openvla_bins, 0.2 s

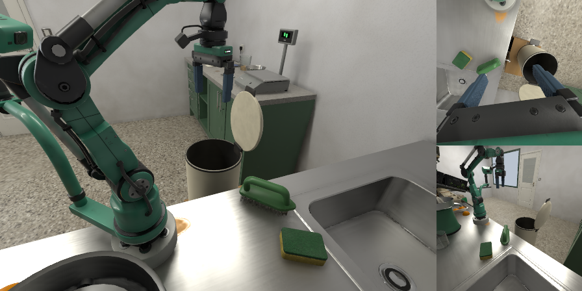R -14 -121 441, -3 84 54, -73 -39 56, 76. Camera 1375, 3 -84 -54

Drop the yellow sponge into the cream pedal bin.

155 159 123 126 156 145 255
